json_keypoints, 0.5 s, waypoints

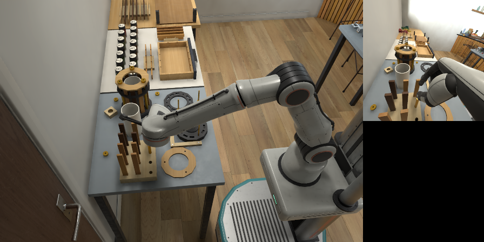R 668 -190 1042, 33 -23 -91, -46 -89 6, 7, tips 21 46 177, 31 85 178, 1 62 106, -15 57 95, -30 56 84. Base. Camera 606 531 1950, -7 -63 -77, -99 11 0
{"arm": {"points": [628.5, -161.5, 1152.1, 674.5, -177.9, 1041.6, 662.4, -201.4, 1043.3], "thumb": [20.9, 45.8, 176.9], "index": [30.6, 85.1, 177.8], "middle": [1.1, 62.2, 106.2], "ring": [-15.1, 57.3, 94.5], "little": [-30.3, 55.7, 84.2]}, "base": [0.0, 0.0, 0.000]}

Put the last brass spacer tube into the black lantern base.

{"arm": {"points": [628.4, -162.1, 1152.3, 700.8, -127.2, 1038.3, 636.1, -253.3, 1047.1], "thumb": [21.7, -11.6, 176.8], "index": [40.0, 143.1, 178.8], "middle": [3.1, 145.6, 178.8], "ring": [-15.2, 56.9, 94.3], "little": [-30.4, 55.8, 83.8]}, "base": [0.0, 0.3, 0.000]}
